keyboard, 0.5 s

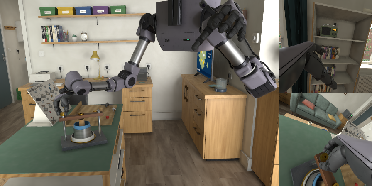R -439 412 1247, 1 100 1, -85 0 53, 34, tips 15 22 124, 23 71 125, 5 71 125, -11 40 65, -27 38 58. L 161 9 583, -66 59 -46, -24 42 88, 96, tips 15 12 123, 26 -105 124, 5 -106 125, -16 -106 122, -40 -102 103. Base. Camera 607, -1 24 97, 100 2 0

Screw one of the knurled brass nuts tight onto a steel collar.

R> d2 w1 q56
